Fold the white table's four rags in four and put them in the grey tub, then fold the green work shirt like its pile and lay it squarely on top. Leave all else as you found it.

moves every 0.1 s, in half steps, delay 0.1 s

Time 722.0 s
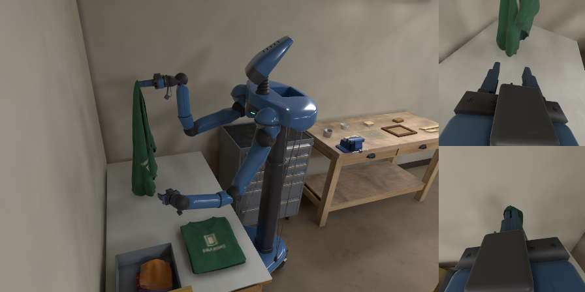C528 R394612626403507475475500597002e463686648 L429754572446537576582500558050e529748565

R502500501e497504497 L502500501e498518499
Re500504497 Le498516499
R502500501
hold
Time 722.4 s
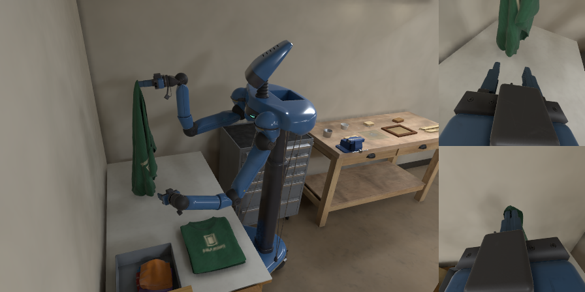C528 R394612626403507475475500597002e463686647 L429754573446537576582500558050e528752565

hold
hold
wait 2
L493504528505502504494
L483508556511504506500
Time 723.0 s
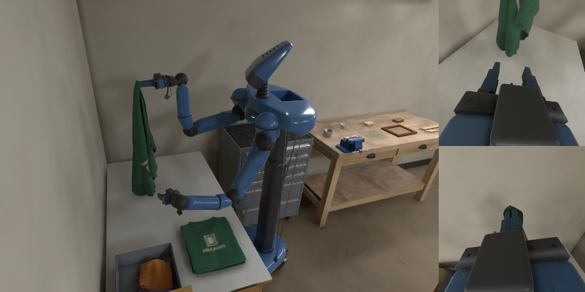C528 R394612627403507475475500597002e463687647 L429754573447537576582500557050e528752565

L480510566512504507500
L480510563511504509500
L478508562512504507494
L477506561512504507500
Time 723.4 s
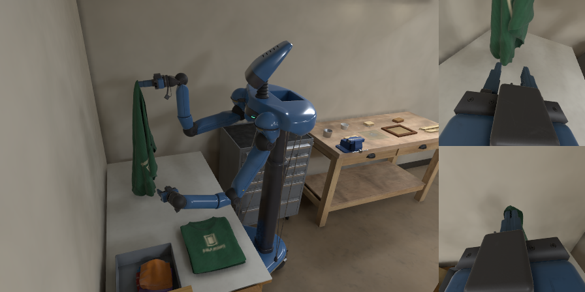C528 R394612627403507475475500597002e463687647 L424757586447527580584500555044e528753569

L477508561509506508494
L475508560509506508500
L474508561512504507500
L474508561512502507500
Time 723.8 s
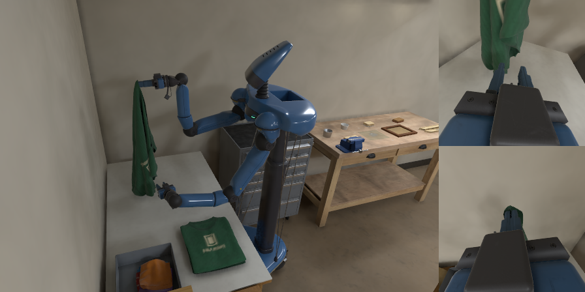C528 R394612626403507475475500597002e463687647 L419758599450518585586500551032e525752573

L473506558511502506500
L472508557509500505500
L469508557509500505500
L468508552506500505500
